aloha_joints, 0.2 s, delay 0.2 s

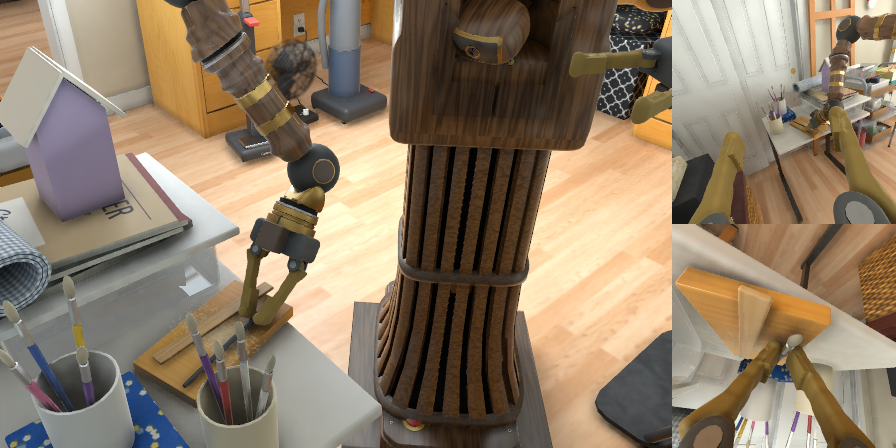R joints 107 37 23 119 25 63 -36, 467 -333 737, 59 -32 -74, 48 88 0, 8. L joints 149 37 8 142 100 -51 2, 376 86 1043, 41 -91 -7, -91 -41 8, 100. Torso joints 327. Camera 1108 -173 1348, -81 -7 -58, -8 100 0
[2.593, 0.638, 0.133, 2.481, 1.737, -0.896, 0.035, 1.00, 1.870, 0.648, 0.406, 2.075, 0.439, 1.095, -0.628, 0.08, 0.327]

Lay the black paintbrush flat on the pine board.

[2.593, 0.638, 0.133, 2.481, 1.737, -0.896, 0.035, 1.00, 1.870, 0.651, 0.403, 2.076, 0.429, 1.090, -0.630, 0.21, 0.327]
